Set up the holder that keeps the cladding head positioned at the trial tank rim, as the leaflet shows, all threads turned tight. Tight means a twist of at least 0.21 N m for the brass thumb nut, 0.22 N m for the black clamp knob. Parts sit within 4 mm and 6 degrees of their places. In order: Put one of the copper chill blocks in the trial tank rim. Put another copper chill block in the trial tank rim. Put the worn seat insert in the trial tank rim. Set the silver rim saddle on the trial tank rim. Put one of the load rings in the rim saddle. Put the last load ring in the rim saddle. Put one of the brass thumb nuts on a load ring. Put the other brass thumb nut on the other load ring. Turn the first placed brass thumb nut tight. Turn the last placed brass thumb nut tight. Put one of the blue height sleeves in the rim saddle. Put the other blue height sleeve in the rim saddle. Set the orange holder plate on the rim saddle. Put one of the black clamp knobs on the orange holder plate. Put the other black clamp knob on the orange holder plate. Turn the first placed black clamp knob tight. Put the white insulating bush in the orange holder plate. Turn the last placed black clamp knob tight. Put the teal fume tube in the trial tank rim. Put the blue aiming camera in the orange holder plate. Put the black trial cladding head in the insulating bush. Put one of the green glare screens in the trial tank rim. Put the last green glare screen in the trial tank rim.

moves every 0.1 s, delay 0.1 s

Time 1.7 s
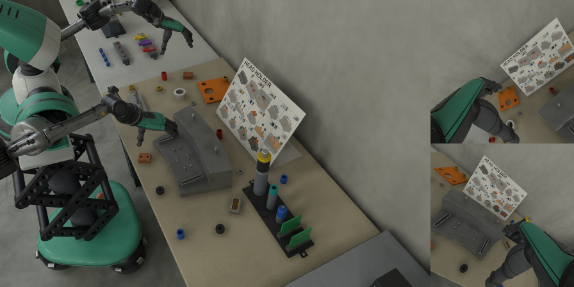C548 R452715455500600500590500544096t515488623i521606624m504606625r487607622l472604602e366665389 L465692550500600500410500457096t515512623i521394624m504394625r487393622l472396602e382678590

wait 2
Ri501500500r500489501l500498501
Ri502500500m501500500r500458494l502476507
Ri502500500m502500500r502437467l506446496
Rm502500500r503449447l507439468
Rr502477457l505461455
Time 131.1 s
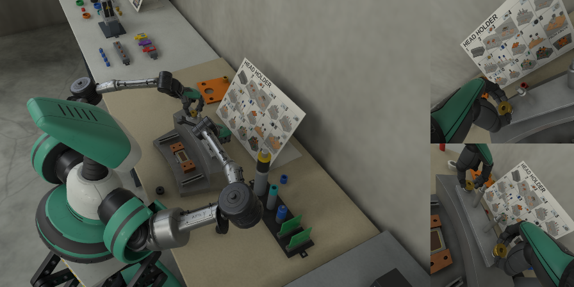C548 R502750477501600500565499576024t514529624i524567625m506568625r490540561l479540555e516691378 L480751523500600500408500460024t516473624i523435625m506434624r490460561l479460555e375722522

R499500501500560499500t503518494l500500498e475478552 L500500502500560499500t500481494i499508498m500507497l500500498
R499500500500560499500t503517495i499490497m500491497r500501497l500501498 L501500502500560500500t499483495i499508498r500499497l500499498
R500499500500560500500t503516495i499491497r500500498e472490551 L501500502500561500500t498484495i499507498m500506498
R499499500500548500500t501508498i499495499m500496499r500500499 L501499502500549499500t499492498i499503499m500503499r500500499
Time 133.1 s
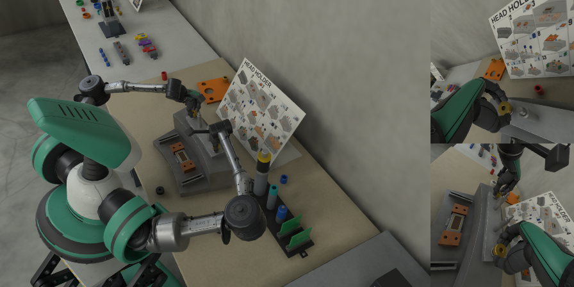C548 R502750477502600500497500600024t516529624i524567625m506569625r490540563l479539556e520702370 L480751524502600500459501409024t515474624i524436625m506434624r490460563l479460557e386718521

Rt499511497l500500498 Lt502477493l501499498
R500499501500504500500i499495499m500495498r500500497l500500498 L500499501500504500500t502479494i499509497m500508497r500500497l501499498
R499499500500521500500t499513496l500500498e495487502 L500500501500521500500t502481495i499508498r500500497l500500498e484500502
R499499500500539500500t499514496i499494499m499494498r500501497l500501498 L499500500500539500500t502483495i499507498m500506498l500500498
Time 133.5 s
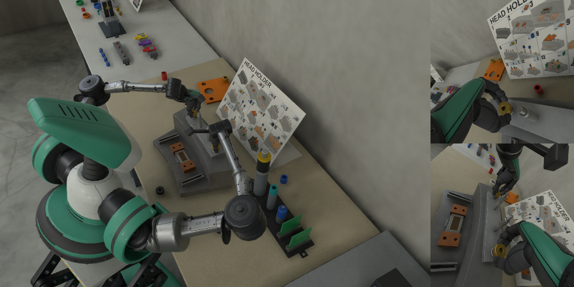C548 R502750477501600500508500600025t515528624i524567625m507569625r490540559l479540554e520700370 L480751524501600500450501414024t515474624i524436625m506435624r491460559l479460554e384719521

R498500501500551500500t500513496i499495499m499494498l500501498 L499500501500552500500t501484496i499505499m500505499r499499498l500500498
R499500501500557500500t501514496i499493498m499492497r500501498e484470531 L499500501500558500500t500486497m500504499
R500500501501560500500t502517495i499492498m500490497r500501499l500501499 L499500501500560500500t499487497l500499499
R500500500500560499500t503518495i499491498l500501499e475473548 L500500502500560499500r500499499l500499499
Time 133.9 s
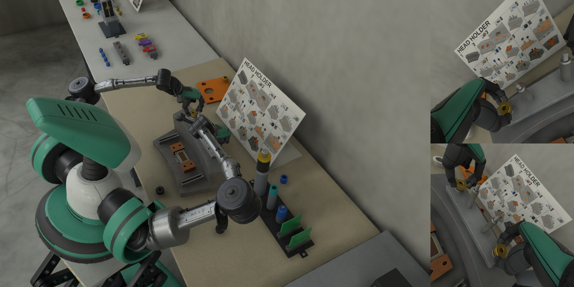C548 R501750477501600500574499567024t514529624i524567625m506569625r490541557l478541552e514689381 L480751524500600500404500472024t516474624i524435625m506434625r490459557l479459552e374723523

R500500500500560499500t503519494i499490498m500489497r500501499 L500500502500560499500t499488497i499506498
R500500500500560500500t502519494r500501499e472487552 L500500502500560499500t498489497m501504499r500499499l500499499e525508498
R500500500500555500500t501512497i499493498m500493498 L501500502500555499500t498493498i499504499m500502499
R499500500499536500500t500503499i499499499m500499499r500500501 L501500501500537499500t499499500i500501500m500501500l500500501
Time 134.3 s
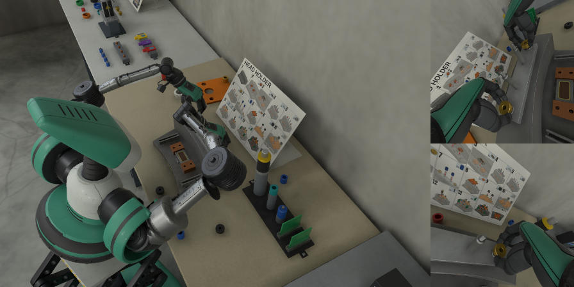C548 R502750477502600501600498493024t515529624i524567625m506569625r490542556l478542551e505684401 L480751524500600500413500549025t517474624i524434625m506434625r490458556l478458551e382726522

R499500499499511500500t500499500i499501500m500501500r500499501 L501500501500512499500t500501500i500501500m499500500r500501501l500501501
R500500499500477500500i499502500m500502500 L500500500500478500500t499501500i500499500m500498500
R500499499500453500500t500498500i500502500m500502500e519501462 L499500500500453501500t499502500m500497500e467494504
R500499498500442500500t500498500i500502500m500503500 L499500499500443500500t500502500i499498500m500496500
